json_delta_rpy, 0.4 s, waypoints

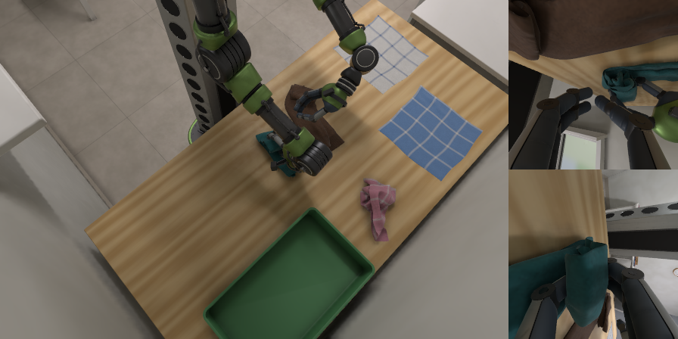R 281 -213 823, -79 38 -47, -42 21 88, 2, tips 0 -12 145, 12 7 148, -12 7 148. L 318 -109 871, -63 -44 -64, 58 -82 0, 3, tips 0 11 146, 12 -9 146, -12 -10 147. Base. Camera 441 -624 1750, -16 29 -94, 86 51 1

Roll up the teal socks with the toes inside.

{"right": {"position": {"x": 6.3, "y": -2.7, "z": 3.8}, "rotation": {"roll": 0.1, "pitch": 0.0, "yaw": 0.0}, "grip": 0.17, "thumb": {"thumb_x": 0.0, "thumb_y": -10.0, "thumb_z": 0.9}, "index": {"index_x": 0.0, "index_y": 13.9, "index_z": -1.2}, "middle": {"middle_x": 0.0, "middle_y": 13.8, "middle_z": -1.3}}, "left": {"position": {"x": -0.2, "y": 0.0, "z": 0.1}, "thumb": {"thumb_x": 0.0, "thumb_y": 0.5, "thumb_z": 0.4}, "index": {"index_x": 0.0, "index_y": -0.4, "index_z": 0.1}, "middle": {"middle_x": 0.0, "middle_y": -0.4, "middle_z": 0.1}}}
